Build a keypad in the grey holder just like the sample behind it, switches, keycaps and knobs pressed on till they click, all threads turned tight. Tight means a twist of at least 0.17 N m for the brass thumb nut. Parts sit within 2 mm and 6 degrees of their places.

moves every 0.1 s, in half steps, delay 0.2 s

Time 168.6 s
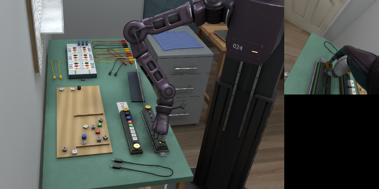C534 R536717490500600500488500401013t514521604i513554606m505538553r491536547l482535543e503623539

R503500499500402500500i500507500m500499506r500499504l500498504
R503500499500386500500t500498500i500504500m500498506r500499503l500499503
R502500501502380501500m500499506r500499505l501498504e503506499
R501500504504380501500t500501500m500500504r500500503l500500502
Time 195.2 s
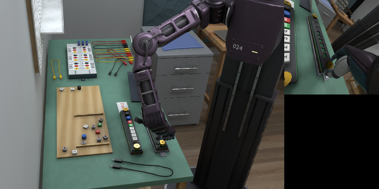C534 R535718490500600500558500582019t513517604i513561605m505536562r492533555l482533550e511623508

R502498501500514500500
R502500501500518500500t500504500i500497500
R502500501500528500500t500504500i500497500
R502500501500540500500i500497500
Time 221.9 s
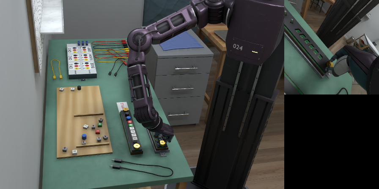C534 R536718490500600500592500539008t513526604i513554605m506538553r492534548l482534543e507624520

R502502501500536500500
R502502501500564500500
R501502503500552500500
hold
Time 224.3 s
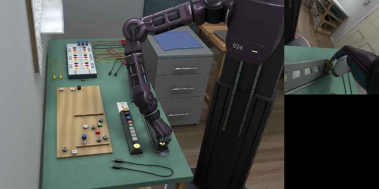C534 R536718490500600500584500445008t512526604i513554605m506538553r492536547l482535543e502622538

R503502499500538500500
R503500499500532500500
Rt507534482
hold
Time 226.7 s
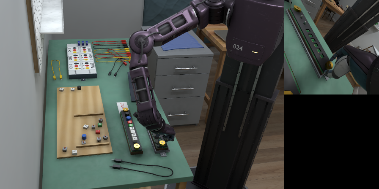C534 R536718490501600500578500562020t512516604i513562606m505537562r492534556l482533550e508625515

Rt501505500i500494500
hold
hold
Rt500504500i500494500
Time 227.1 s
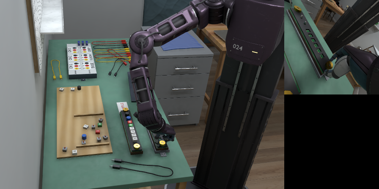C534 R536718490500600500578500562017t512518604i513560606m505537562r492534556l482533550e508625515

Rt500504500i500494500
Ri500499499
Rt501507498i501491497r500500499
Rt502521493i503477491m500500498r500500498l500500498
Rt504532485i506466483
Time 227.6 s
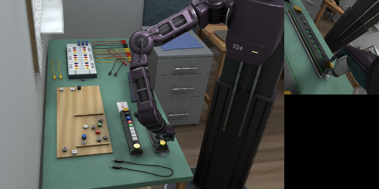C534 R536718490500600500578500562012t513522605i513556606m505537562r492534556l482533550e508625515

Rt505535483i508465481m500500497r500500497
Ri508465480m500500497l501500498
R503502499r500500498
Rt505535482m500500497r500500498l501500498
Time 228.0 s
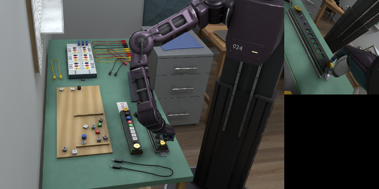C534 R536718490500600500578500562009t513524604i513553605m505537560r492534553l482533548e508625515

Rr500500498l500500498
hold
Rm500500498r500500498l500500498
hold
R502502501500506500500
R502502501500534500500m500500498r499501498l500501499
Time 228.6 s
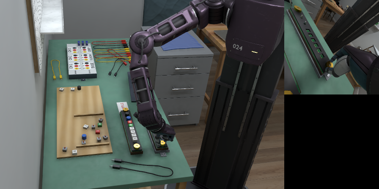C534 R536718490500600500578500562009t513524604i513554605m505537556r492534550l483533545e508625515

R502502501500560500500e486498542
R502502501500550500500
R502502501500524500500
hold
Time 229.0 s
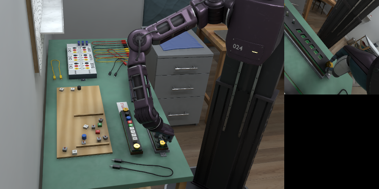C534 R536718490500600500592500540009t512524604i513554605m505537554r492534548l482534544e507625519

Rm500501499r500501499l500501499
hold
R503502499500518500500
R504502499500552500500
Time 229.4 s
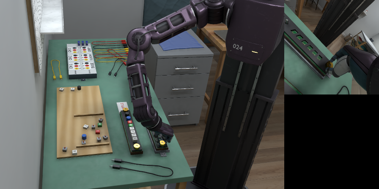C534 R536718490500600500594500535009t512524604i513554605m505538553r491535547l482534543e506625521

R502500501500560500500
R502500501500538500500
hold
hold
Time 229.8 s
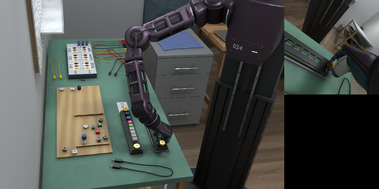C534 R536718491500600500600500507009t510524604i513554605m505538553r492535547l482535543e505625527

R503502499499532502500e496494520
R503502499499558502500
R503500499498548499500
R503500499498522499500t510535482i507466481r500501500
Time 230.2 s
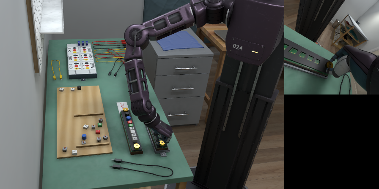C534 R536718490500600500600500492009t510524604i513553605m505538553r492535547l482535543e504624529

hold
hold
R501500498500520500500
R501500498500538500500
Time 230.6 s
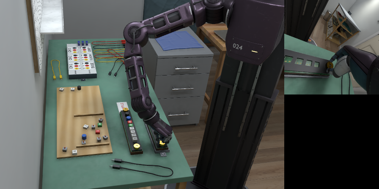C534 R536718491500600500597500477009t509524604i514553605m505538552r492536547l482535543e504623534

R503500499500534500500
Rt512535482
R501502498
hold
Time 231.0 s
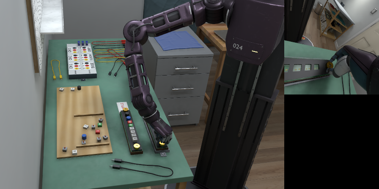C534 R536718491500600500591500459009t508524604i514553605m505538552r492536547l482535543e503623537

hold
R503500499500514500500e497496501
R503502499500524500500
R502502501500518500500
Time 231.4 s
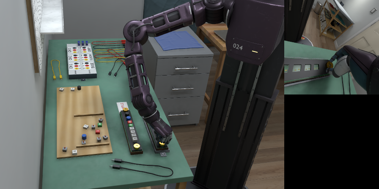C534 R536718490500600500591500458009t510524604i514553605m505538552r492536547l482535543e503623538

Rt512536481
hold
hold
R501500498500512500500
R503500499500522500500
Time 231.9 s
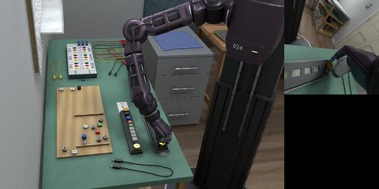C534 R536718490500600500586500450009t509524604i514553605m505538552r492536547l482535543e503622539

Rt514536481i507467482
R502502501500508500500
hold
hold
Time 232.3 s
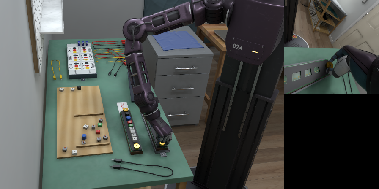C534 R536718490500600499582499442009t510524604i514553605m505538552r492536547l482535543e502622540

R502500501502508501500
R502500501502514501500
R503502499500512500500
R494502498t495521488i506472482
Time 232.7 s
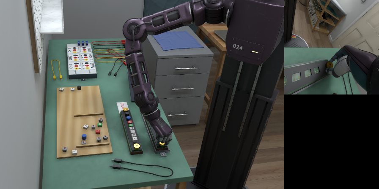C534 R536718490500600500580500440010t511523604i513553605m505538552r492536547l482535543e502622540

Rt493504499i505479487
Rt493502501i504481488
Rt493503500
Ri504480487
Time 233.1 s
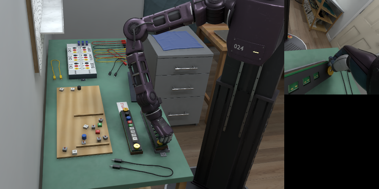C534 R538717489501600500577499436000t524553592i515538599m505538552r492536547l482535543e502621540

R495508509
R496508511t492502500i504481488r500501499
R499508515t492495504i502488493m500501498r500501498l500501499
R501510517t491487508i500495497l500501498
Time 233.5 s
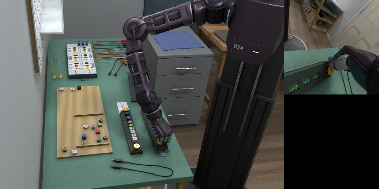C534 R537717489501600500577499436000t524552593i515538600m505538552r492536547l482535543e502621540

R501510517t491480510i499503500
R501508517t491476510i498507501
R503504509i497508502m500499503r500499502l500499502
R506502506i497508503m500498504r500499503l501499503
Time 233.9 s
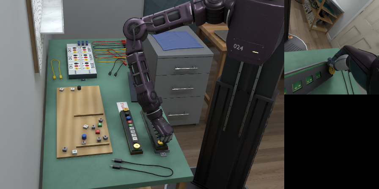C534 R538718491501600500577500436000t523548596i515539601m505539551r492537545l481536541e502621540

R508498503t493488505i497508503m500498511r500497510l501497509
R506492502t497492502
R502484501t498499501m500500507
R502480501t499506500
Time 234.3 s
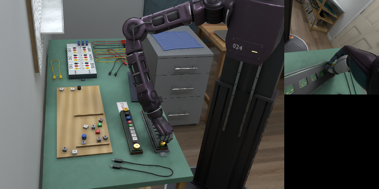C534 R539719493500600500577500436000t515530604i513549604m505537555r492535549l482534544e502621541

R503478499
R502480501t499508499i498501499
Rt501512495i500493496l500500499
R503496499t499503499i498502499l500501500
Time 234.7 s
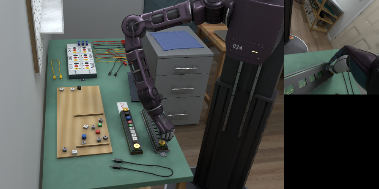C534 R539715493500600500577500436001t514531606i513552605m505537562r492534555l482533550e501618541

Rt500501500l500501500
Ri498505501l500500501
Ri498503501
R502502501i498502500l500499500
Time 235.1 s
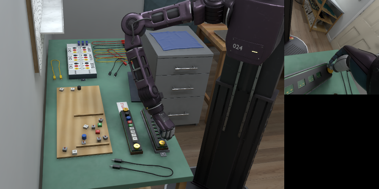C534 R539714493500600500577500436000t513537604i513552604m505537562r492534555l482533550e501617541

R502506501t499500500
R503508499t500505498i499500498
R503508499t502519491i501486493m500500498r500501498l500500498
R503508499t504530482i503474486m500500497r500500497l501500498
